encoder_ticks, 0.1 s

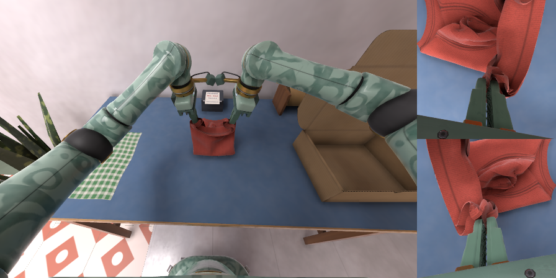R joints 98 28 -82 89 119 -102 4, 565 -88 959, 10 18 -98, 99 -4 10, 4. L joints 77 12 -48 83 112 -138 15, 570 50 958, 10 -18 -98, -99 3 -10, 4. Torso joints 262. Base. Head 0 49. Camera 176 0 1294, 66 0 -75, 0 -100 0
3165,2364,1115,3059,3402,887,2095,4,2924,2180,1497,2997,3328,477,2218,4,262,0,0,2048,2049,2603

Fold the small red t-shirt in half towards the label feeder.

3148,2358,1125,3032,3369,905,2064,3,2908,2163,1524,2968,3266,499,2163,2,262,0,0,2048,2049,2603
